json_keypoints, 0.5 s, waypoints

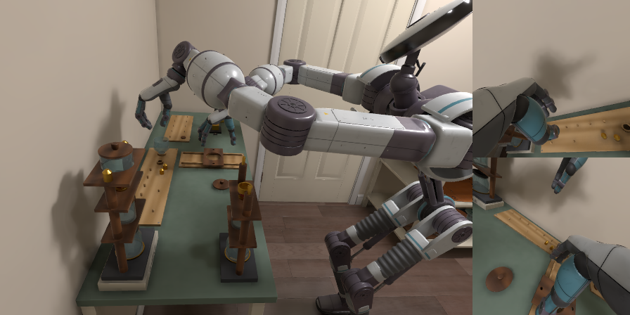R 706 -249 143, 0 0 -100, 100 5 0, 108, tips 21 -7 153, 34 122 155, 9 122 154. L 936 -110 276, 0 1 -100, -94 -33 0, 28, tips 22 -34 153, 34 -82 154, 9 -82 155. Base. Camera 745 845 679, -10 -87 -49, -99 7 8
{"right": {"points": [706.7, -248.6, 263.4, 642.1, -252.2, 143.7, 770.3, -245.7, 143.1], "thumb": [20.9, -6.8, 153.4], "index": [34.2, 122.0, 155.1], "middle": [9.0, 122.1, 154.5]}, "left": {"points": [935.9, -111.5, 396.4, 912.9, -118.3, 276.4, 958.2, -102.4, 276.5], "thumb": [21.5, -33.8, 153.0], "index": [33.8, -82.4, 154.1], "middle": [8.8, -82.2, 154.5]}, "base": [0.0, 0.0, 0.000]}

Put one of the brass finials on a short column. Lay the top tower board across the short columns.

{"right": {"points": [718.7, -334.4, 178.2, 654.6, -335.6, 58.3, 782.7, -335.7, 58.2], "thumb": [21.0, -6.8, 153.4], "index": [34.1, 121.9, 155.1], "middle": [8.9, 122.5, 154.4]}, "left": {"points": [939.2, -192.0, 267.1, 917.5, -201.0, 147.0, 961.3, -181.4, 147.2], "thumb": [20.8, -33.1, 153.0], "index": [33.8, -82.0, 154.0], "middle": [8.8, -82.8, 154.6]}, "base": [0.1, 0.0, 0.000]}
